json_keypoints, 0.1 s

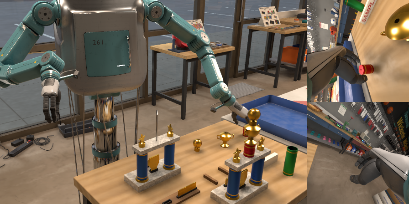R 423 -280 321, 34 -3 -94, 88 -34 33, 34, tips 15 22 124, 21 71 125, 4 72 125. L 268 640 74, -26 43 -86, -86 -50 0, 49, tips 15 -15 124, 21 -79 125, 4 -79 125. Base. Camera 1491 -384 781, -85 37 -36, 39 92 1
{"right": {"points": [382.2, -276.3, 434.1, 399.1, -270.8, 312.4, 446.6, -289.0, 330.1], "thumb": [14.5, 22.4, 124.1], "index": [20.9, 70.7, 125.0], "middle": [3.8, 71.7, 125.0]}, "left": {"points": [298.5, 588.1, 177.2, 238.0, 622.8, 73.6, 297.5, 657.6, 73.4], "thumb": [15.4, -15.1, 124.4], "index": [21.2, -78.9, 125.2], "middle": [3.8, -79.2, 125.0]}, "base": [0.0, 0.0, 0.000]}

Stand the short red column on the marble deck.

{"right": {"points": [382.2, -276.3, 434.1, 399.0, -270.7, 312.4, 446.6, -289.0, 330.1], "thumb": [14.4, 21.9, 124.1], "index": [20.8, 70.8, 125.0], "middle": [3.7, 72.1, 125.1]}, "left": {"points": [300.6, 591.1, 174.7, 239.9, 625.7, 71.2, 299.8, 660.7, 71.0], "thumb": [15.4, -15.2, 124.4], "index": [21.1, -79.0, 125.2], "middle": [3.8, -79.3, 124.9]}}
